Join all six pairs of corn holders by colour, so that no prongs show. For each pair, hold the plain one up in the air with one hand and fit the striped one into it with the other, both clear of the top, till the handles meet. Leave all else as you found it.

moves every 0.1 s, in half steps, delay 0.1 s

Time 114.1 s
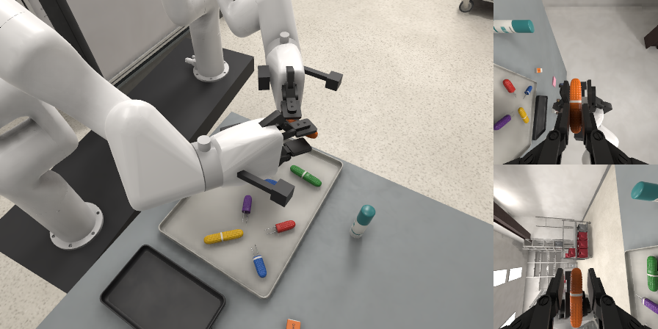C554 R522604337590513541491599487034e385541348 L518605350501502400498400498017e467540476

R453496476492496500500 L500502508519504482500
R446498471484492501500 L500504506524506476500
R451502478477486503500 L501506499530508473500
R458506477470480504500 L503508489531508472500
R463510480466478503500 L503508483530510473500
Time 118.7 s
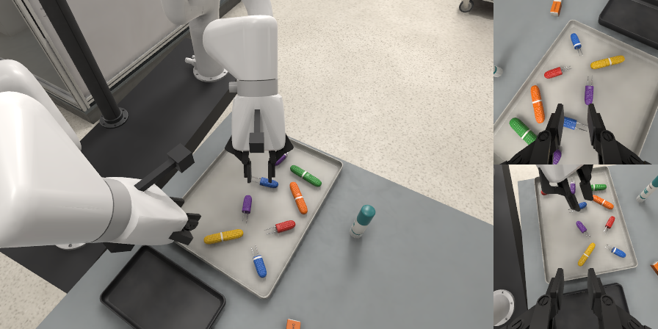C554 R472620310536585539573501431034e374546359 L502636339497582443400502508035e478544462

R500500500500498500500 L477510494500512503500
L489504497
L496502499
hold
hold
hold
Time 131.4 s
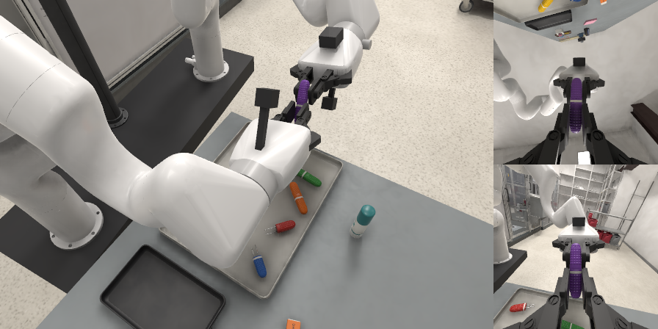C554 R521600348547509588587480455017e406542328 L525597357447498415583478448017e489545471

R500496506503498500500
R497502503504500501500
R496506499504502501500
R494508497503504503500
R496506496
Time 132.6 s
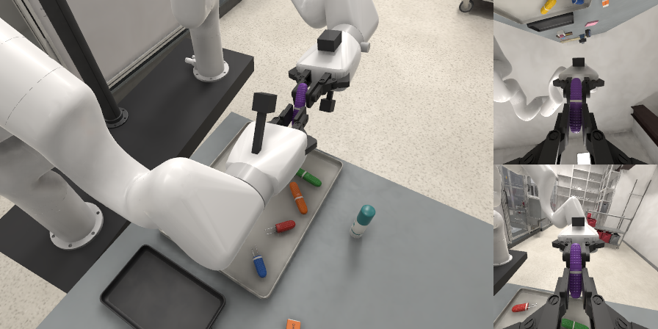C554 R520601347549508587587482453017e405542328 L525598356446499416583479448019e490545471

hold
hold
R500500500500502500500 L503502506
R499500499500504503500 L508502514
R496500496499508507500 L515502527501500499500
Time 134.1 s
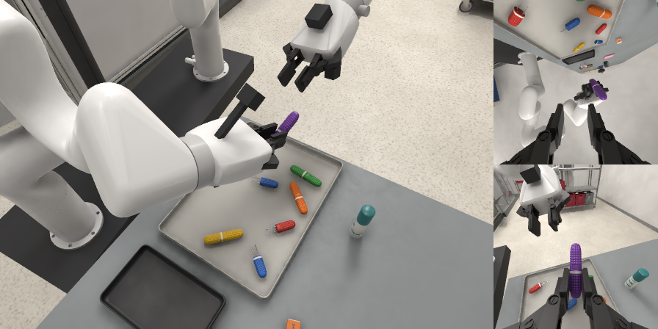C554 R509608339571544555560503420017e381544355 L519602371441544432565476428035e475541475

R475534483490530527500 L467522513527516470500
R475542483489530525500 L466528511524518470500
R475544483487530527500 L465532512524518470500
R475548483487530527500 L465534512524518470500
R472554480487532527500 L462534510523520469500
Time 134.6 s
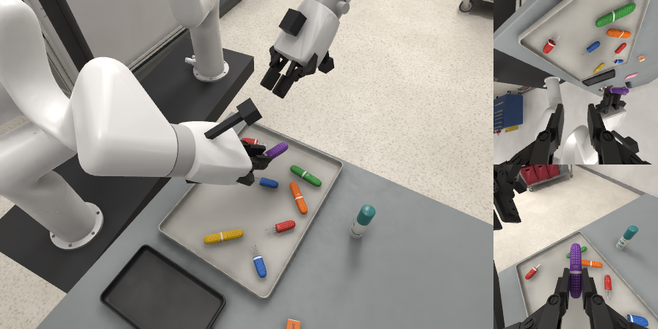C554 R503618335570564532536506407017e374548365 L511609375448571453548478415035e468540475

R472562480490532527500e497518534 L463538508521520470500
R475562483490530527500e504516533 L465536507520518469500
R475568483489528525500 L462538504519518468500
R476568484489526523500 L460540500516520465500
R479568487491522520500 L460544500513520465500
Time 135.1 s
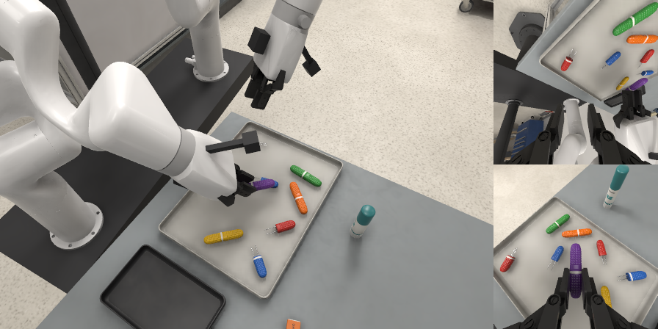C554 R496634330559581508510503401017e375551371 L501619376464589473527483405034e462540476

R485564490494516514500 L460544500513520465500
R489554494496510510500e530490493 L462540498510518468500
R494544497e528488489 L467536498509516472500
R499528501499502501500 L475528500507512479500
R499518499500502500500 L483518497504508484500
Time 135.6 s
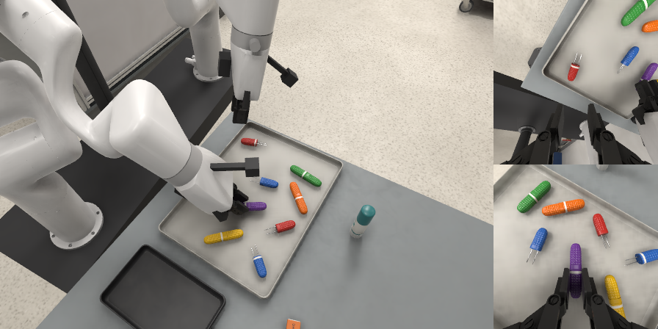C554 R494647329552585501502500400017e382549369 L493628376485598486508487401035e456541477

R500508500500500500517 L492510500503504492500
L496504501501502496500
L500500500
hold
hold
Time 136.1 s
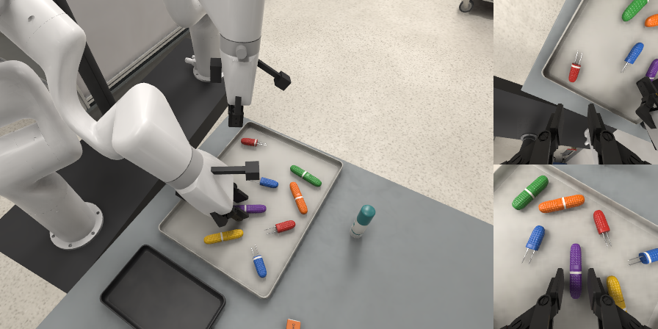C554 R494648329552585501502500400034e383548368 L492630376489599487505487401035e455541477

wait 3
R496496501 L500502500503500497500
R492490500 L500504500504502493500
R489480500 L500506500506504489500
R490472496 L501508501510508485500
R496464493500496500500 L503510503514510477500
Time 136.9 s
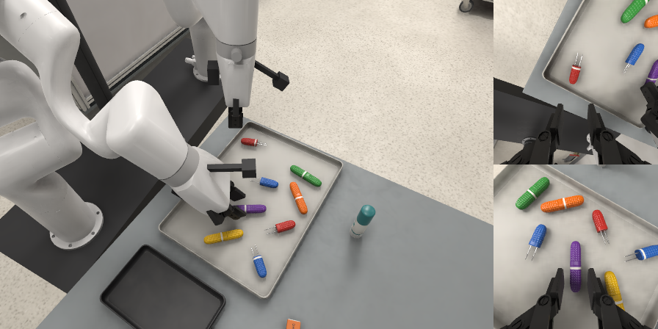C554 R492644329553585501502500400034e378551372 L492631376496600491502491400035e456541477

R503462489500492500500 L501512501517512472500
R521462485500488500500 L504514501516514468500
R537466480500484500500 L504514501512514466500
R545478475501482501500 L503512500504514465500
R550486473500482500500e557470452 L501512499499514465500
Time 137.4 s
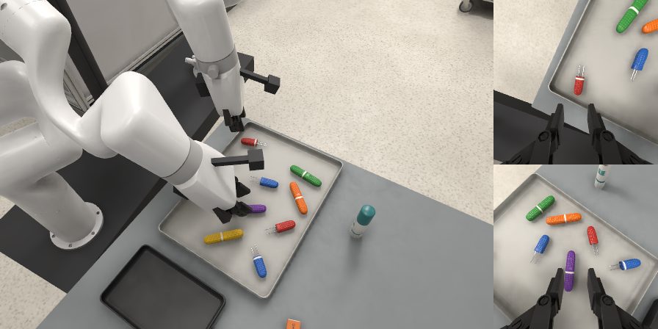C554 R498636324552585506513500401034e382548368 L493634376522597501490503401035e457541475

R553496473501482499500e561470442 L501512499495514466500
R552502476501482499500 L503512500492514466500
R544508476501484499500 L503510500490512470500
R537510483499486499500 L501508501492510474500
R526510489 L504506501494506483500
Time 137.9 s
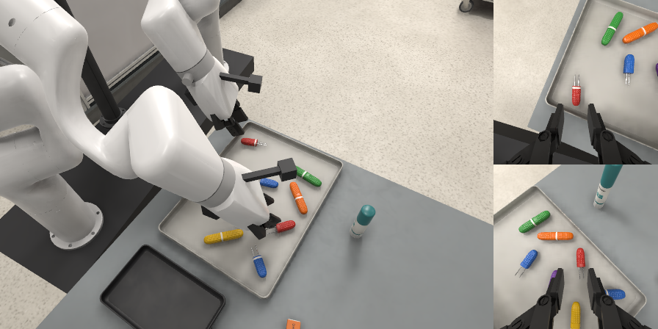C554 R509636318551585515527500404034e395542352 L493637376547588491480501402035e448542478

R517504492500496500500 L499504499496504490500
R507502496500498500500 L500502500497502494500
hold
L500498500
hold
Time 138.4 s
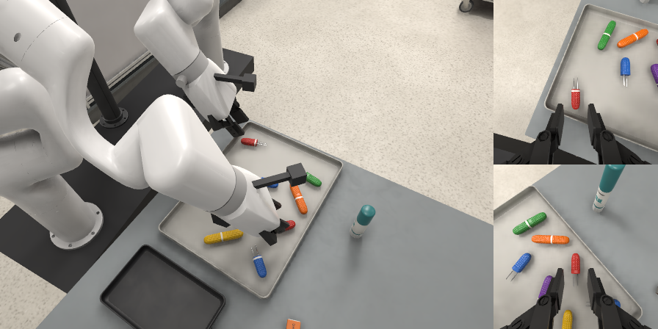C554 R512637317550585516529500404034e397541348 L493637376551585488478500403034e445543478

hold
R506508503 L504508499
R511516503 L511518497
R520532506 L520534497
R525538506 L524542496
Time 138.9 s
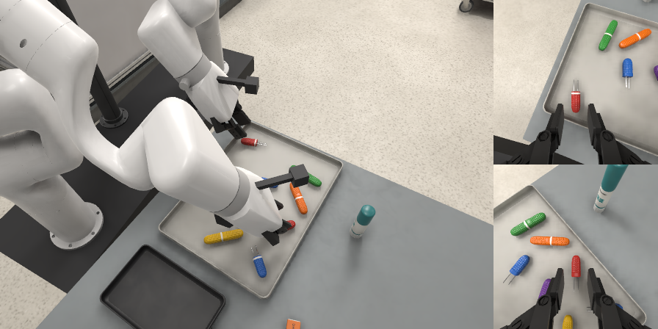C554 R514640317551585515529500404034e400541343 L495640376551585489478500402035e448542476

R525544511 L525544495
R523534506499500499466 L523534494500500500466
R513522507 L510520496
R508510503 L506510497
hold
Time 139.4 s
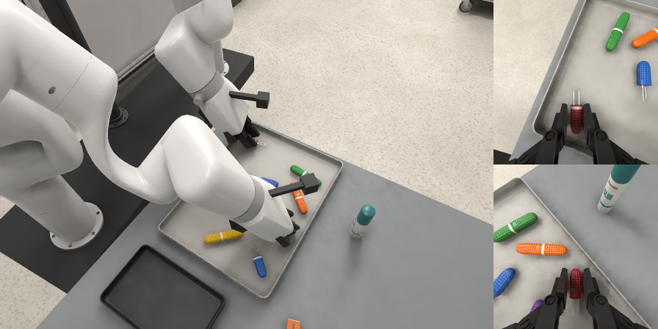C554 R518647319550585515529500404017e406542330 L500648375551585489478501402018e457541471

hold
hold
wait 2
R497492500 L497496503
R496484499503500500500 L496486504499500501500
R496468499507502499500 L496470501496500504500
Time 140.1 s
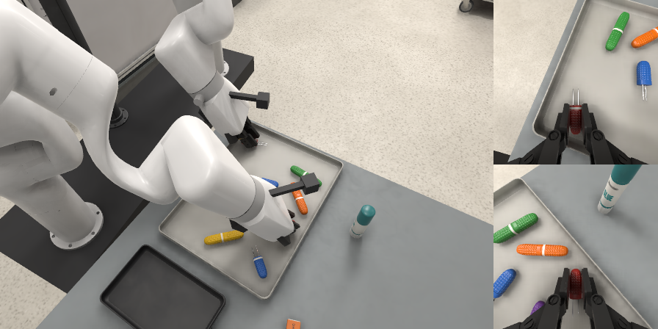C554 R518647319551585515529500404017e405541332 L500647375551585489478500402017e455542471

R497456497513504499500 L499460496493500510500
R501444501518508499500 L500448494487500515500
R506438506525510497500 L500442492483502520500
R511436509533512496500 L506440489477502525500
R514438511537514495500 L513442487474502528500
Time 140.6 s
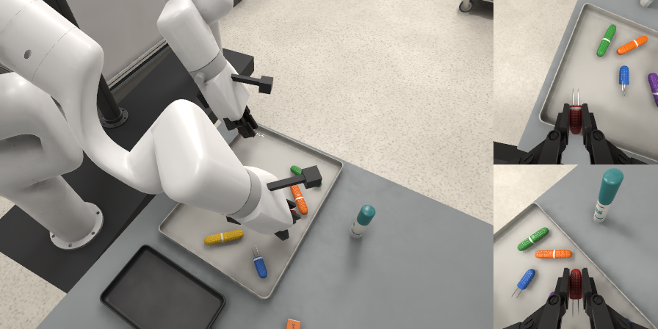C554 R518634320554581525523514404017e400541342 L499635373541589479477488403017e448542480

R517442511538516496500 L514444486473502530500
R517444511538516496500 L514446486472502531500
R518450507538516496500 L514450483470500529500
R517452509540516495500 L516452485469500528500
R517458509538514493500 L514456483467500524500
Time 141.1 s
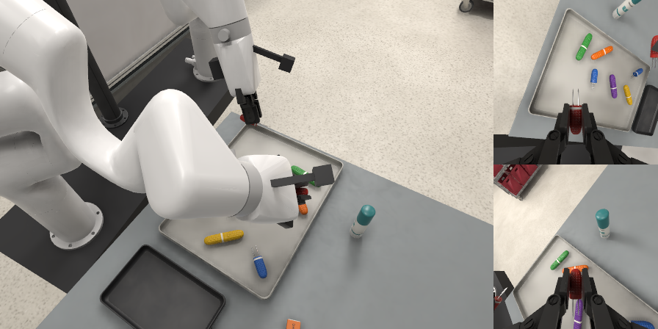C554 R522620322562567541511544411017e399541343 L502621370517589457483460410017e451542488

R516464507538516493500 L518460485466498522500
R517466509540516495500 L517464483465498521500
R517468511540516495500 L517466483463498520500
R518470510537516495500 L516468482462498518500
R518474510537516495500 L517472483462498515500
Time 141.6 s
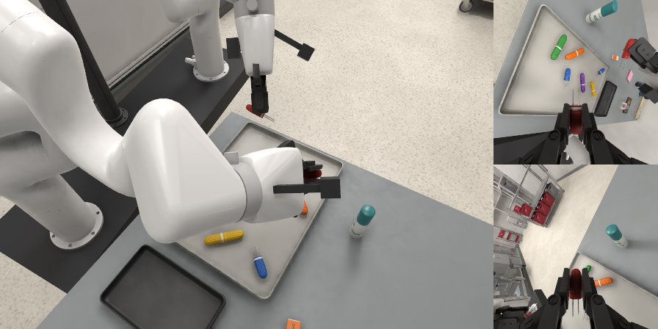C554 R527611325571548551503571429017e399541341 L506611365502574432494432426017e457541493

R518478510538516496500 L520480483460496511500
R520484509540516495500 L521482482459496507500
R523490511538516493500 L520490480460498505500
R523494511538516493500 L521490479460500503500
R521492513537516495500 L521492479459500501500
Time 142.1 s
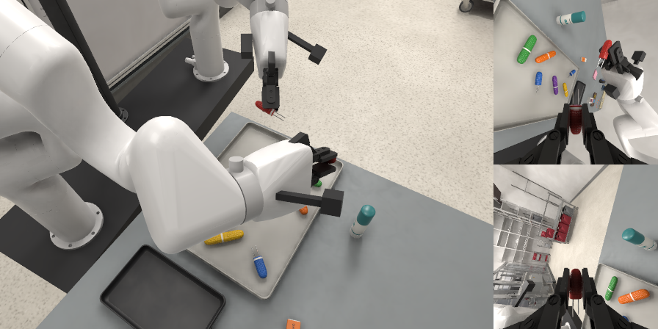C554 R532606327580527553498590456017e401541337 L511607361498547412502412453017e464540491

R520494511538516496500 L523490478458500500500
R518494513538516496500 L520492478458500500500
R514498514537516495500 L520494478459500498500
R508496514531514495500 L517494480466502497500
R504500513527512496500 L516498482472502497500
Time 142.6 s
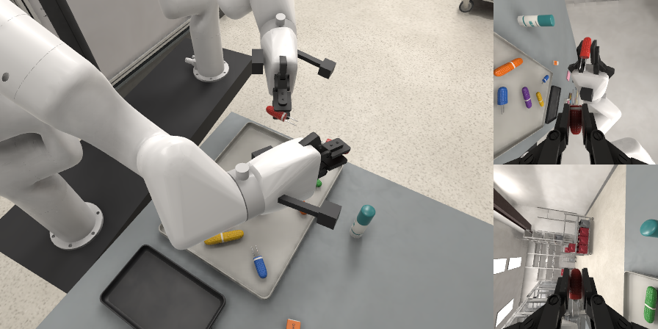C554 R536605330587509548498599484017e402541334 L515605355498516401502401484017e467540485

R499498510518508496500 L510498487480502497500
R496500510513506499500 L510500490486502497500
R494498506 L510498493
R493500507 L507500493497500500500
R493500504 L504498496
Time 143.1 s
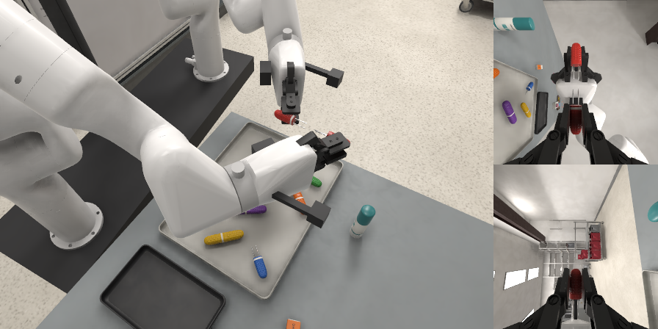C554 R536605333591500542500600500017e402541335 L519605352497500400500400500017e470540478

R493498504 L504500496
hold
L501500499
hold
hold
L506500497499500501500
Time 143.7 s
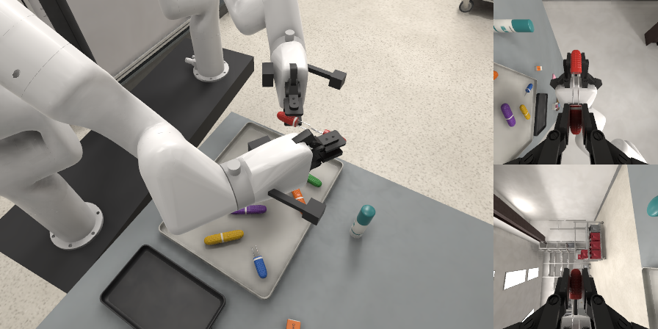C554 R535604333591500542500600500017e401541337 L520605351497500400500400500017e471540477

L510500493497502503500
L518502490497502503500
L521500487496500501500
L523500486
L518500487499500501500
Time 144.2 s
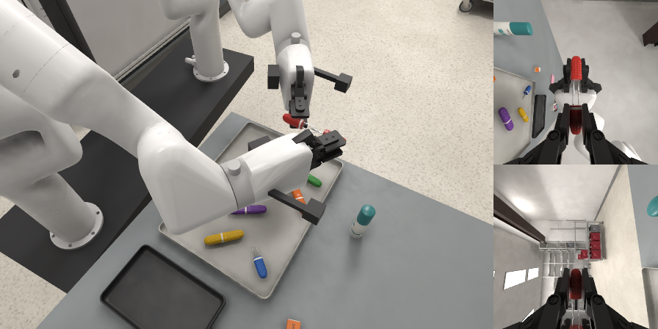C554 R535604333591500542500600500017e401541337 L523605349497498400501400502017e472541474

R499500501 L516500493
L511500494
L509500494
L510500496
R499502507
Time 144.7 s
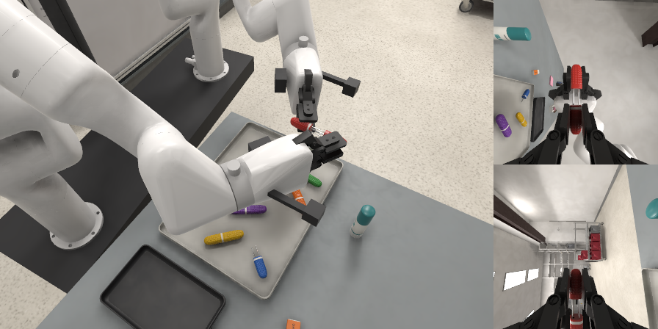C554 R535604332591500541500600500017e401541337 L526605347496497400502400503017e474542470

hold
hold
hold
L503498503
L497498506
L486498511
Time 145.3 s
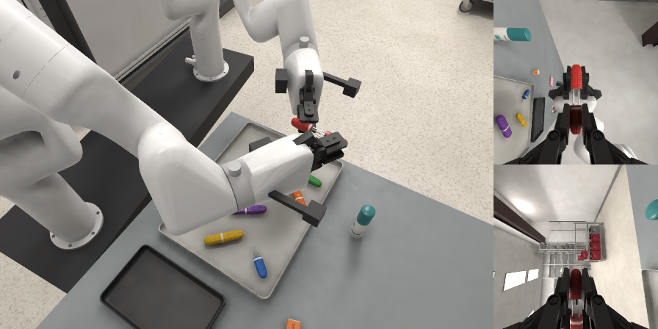C554 R535604333591500541500600500017e401541337 L526605347496497400502400502017e474541471

L477500514
L473500515
L482500513
L486500508
hold
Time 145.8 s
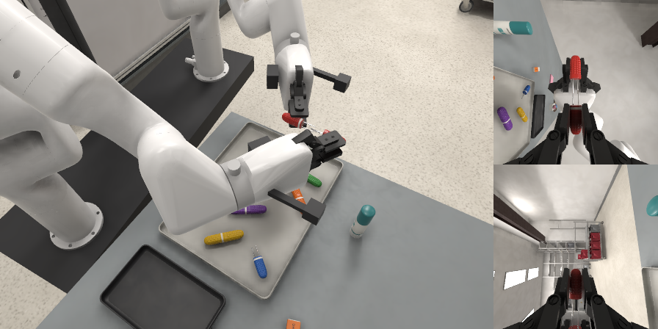C554 R535605333591500542500600500017e401541337 L521604351497497400502400503017e471541475

L494500503
L499498501
hold
hold
L503500497
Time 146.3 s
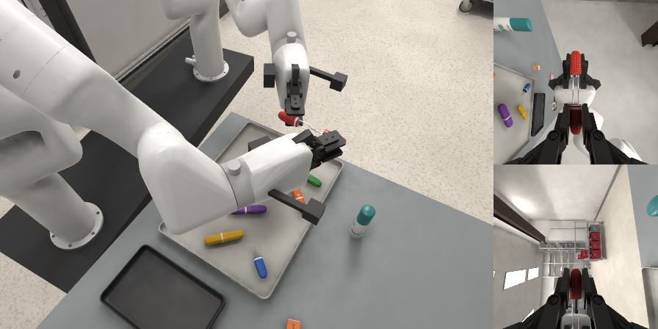C554 R535605333591500542500600500017e401541337 L520605351497497400502400502017e471541476

L509500494
L517502489501500499500
L521502487
L521502487
L517498489
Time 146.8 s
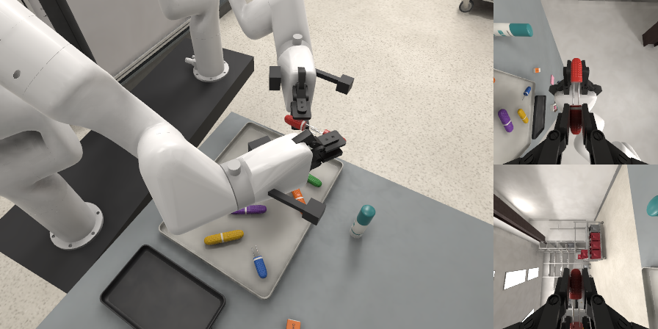C554 R535605333591500542500600500017e401541337 L524605348497498400501400502017e473541472

L514500492
L510500493
L509502497
L506500497
hold
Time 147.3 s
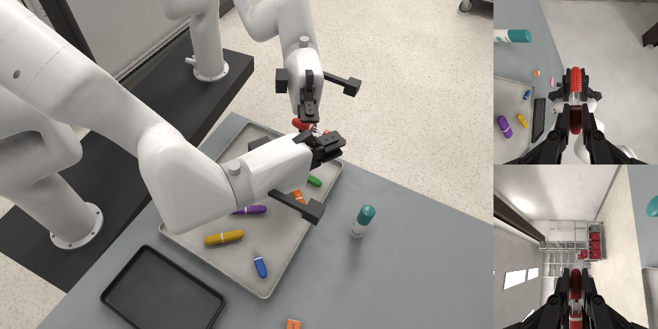C554 R535605333591500542500600500017e401541337 L526605347497498400501400502017e474542470

hold
hold
L501500499
L504500496
L510500493
L517498492
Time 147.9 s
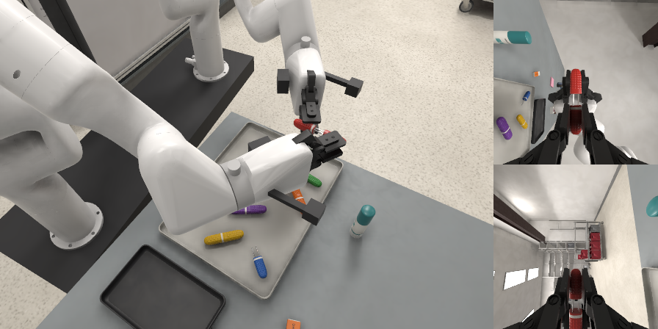C554 R535605333591500542500600500017e401541337 L527605346496498400501400502017e474542470

L521496490
L524494490
L520492492
L523492492499498499500
L524492493
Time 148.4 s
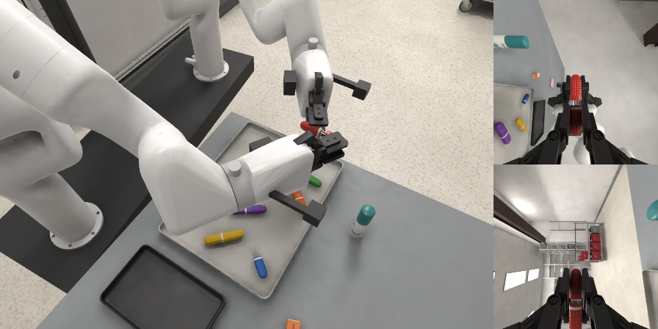C554 R535604332591500541500600500017e401541336 L530604344495498400501400502017e476542467

L523492494
hold
L511494500499496499500
L510494501
L507496501
L501500504
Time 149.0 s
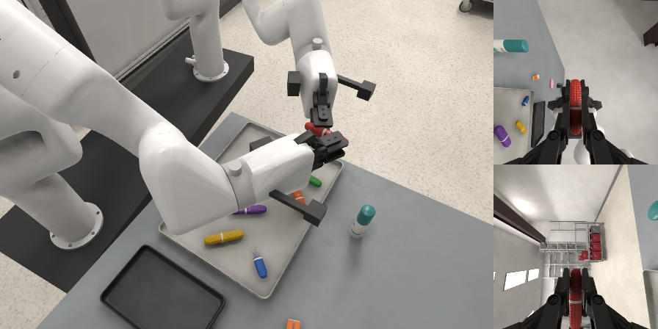C554 R535604332591500541500600500017e401541336 L531604343495498400501400502017e476543466

L496504504500496500500
L494504506
L494504503
hold
hold
